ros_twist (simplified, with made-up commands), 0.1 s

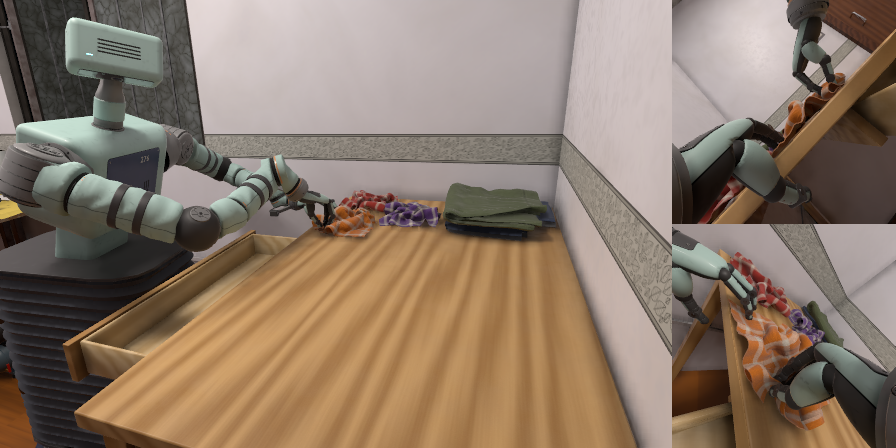R 557 194 793, 11 7 -99, 84 52 13, 0, tips 14 34 104, 18 45 106, 2 44 104. L 536 330 764, 67 -24 -70, -66 24 -71, 59, tips 12 -4 104, 18 -76 105, 4 -76 105. Base. Camera 843 -876 1160, -22 93 -31, 98 21 -4

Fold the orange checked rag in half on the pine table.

right_twist: {linear: {x: 0.000, y: 0.000, z: 0.000}, angular: {x: 0.00, y: 0.00, z: 0.00}}
right_gripper: {position: 0.000}
right_thumb: {thumb_x: 0.000, thumb_y: 0.000, thumb_z: 0.000}
right_index: {index_x: 0.000, index_y: 0.000, index_z: 0.000}
right_middle: {middle_x: 0.000, middle_y: 0.000, middle_z: 0.000}
left_twist: {linear: {x: -0.013, y: 0.004, z: 0.000}, angular: {x: 0.00, y: 0.00, z: 0.00}}
left_gripper: {position: 0.058}
left_thumb: {thumb_x: 0.000, thumb_y: 0.000, thumb_z: 0.000}
left_index: {index_x: 0.000, index_y: 0.000, index_z: 0.000}
left_middle: {middle_x: 0.000, middle_y: 0.000, middle_z: 0.000}
cmd_vel: {linear: {x: 0.000, y: 0.000}, angular: {z: 0.00}}
